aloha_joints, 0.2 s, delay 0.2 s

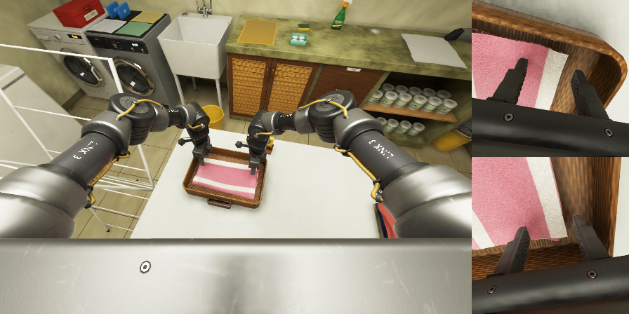R joints 75 2 -124 64 -53 4 -102, 522 -87 51, -6 1 -100, 98 -20 -6, 55. L joints 74 5 -123 51 -55 9 42, 573 157 51, -5 1 -100, 98 -20 -5, 55. Torso joints 910. Base. Head 0 58. Camera 119 0 791, 53 0 -85, 0 -100 0
[1.286, 0.083, -2.155, 0.895, -0.958, 0.157, 0.729, 0.50, 1.303, 0.029, -2.167, 1.108, -0.927, 0.065, -1.775, 0.50, 0.910, 0.000, 0.000, 0.000, -0.001, 1.012]

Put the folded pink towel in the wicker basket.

[1.371, 0.172, -2.090, 1.112, -0.985, 0.049, 0.803, 0.50, 1.389, 0.073, -2.130, 1.282, -0.975, -0.024, -1.684, 0.50, 0.910, 0.000, 0.000, 0.000, -0.001, 1.012]
